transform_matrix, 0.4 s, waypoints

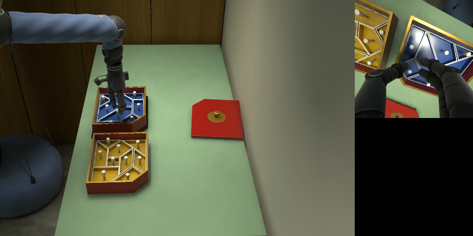R 618 -558 922, 3 -1 -100, -15 99 -1, 25, tips 0 -25 177, 15 23 178, -15 23 178. Base. Camera 527 -1937 1955, 19 76 -62, 97 -22 2
matrix: -0.988 -0.155 0.026 0.618 -0.155 0.988 -0.006 -0.558 -0.024 -0.010 -1.000 0.922; gripper: 0.025; thumb: 0.000 -0.025 0.177; index: 0.015 0.023 0.178; middle: -0.015 0.023 0.178
base: 0.000 0.000 0.000

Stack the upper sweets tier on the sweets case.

matrix: -0.926 0.310 0.216 0.581 0.311 0.950 -0.032 -0.611 -0.215 0.038 -0.976 0.930; index: 0.015 0.025 0.179; middle: -0.015 0.025 0.179
base: 0.000 0.000 0.001
